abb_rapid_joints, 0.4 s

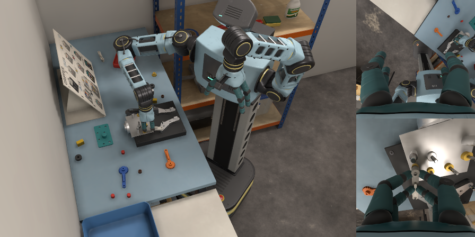R joints 65 63 -75 125 -100 89 19, 373 -208 68, -4 5 -100, -75 -66 0, 8, tips 18 -12 130, 19 12 131, -19 8 129, -19 -9 129. L joints 162 15 -136 59 -26 115 -60, 412 167 532, 0 0 -100, 0 -100 0, 112, tips 19 66 131, 19 -66 131, -19 -66 131, -19 66 131. Torso joints 714. Base. Camera 1174 497 1375, -54 -36 -76, -58 81 2
T_ROB_R: MoveAbsJ [64.8,63.4,-75.0,125.4,-100.2,88.8,19.4], vmax, fine, tool0;
T_ROB_R: g_MoveTo 7.6;
T_ROB_R: Set_thumb [18.3,-11.9,130.0];
T_ROB_R: Set_index [18.6,11.9,130.8];
T_ROB_R: Set_middle [-18.6,7.7,129.4];
T_ROB_R: Set_ring [-18.6,-9.1,129.0];
T_ROB_L: MoveAbsJ [161.8,15.1,-135.5,59.4,-25.9,115.1,-60.1], vmax, fine, tool0;
T_ROB_L: g_MoveTo 111.7;
T_ROB_L: Set_thumb [18.6,66.1,131.0];
T_ROB_L: Set_index [18.6,-66.1,131.0];
T_ROB_L: Set_middle [-18.6,-66.1,131.0];
T_ROB_L: Set_ring [-18.6,66.1,131.0];
Set_torso [713.6];
Set_base [0.0,0.0,0.0];

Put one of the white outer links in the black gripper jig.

T_ROB_R: MoveAbsJ [64.0,63.4,-75.5,125.1,-101.1,87.9,19.1], vmax, fine, tool0;
T_ROB_R: g_MoveTo 0.0;
T_ROB_R: Set_thumb [18.4,0.8,124.8];
T_ROB_R: Set_index [18.6,-8.5,121.2];
T_ROB_R: Set_middle [-18.6,-7.2,121.7];
T_ROB_R: Set_ring [-18.6,4.9,122.4];
T_ROB_L: MoveAbsJ [161.7,15.0,-135.5,59.2,-25.9,115.1,-60.2], vmax, fine, tool0;
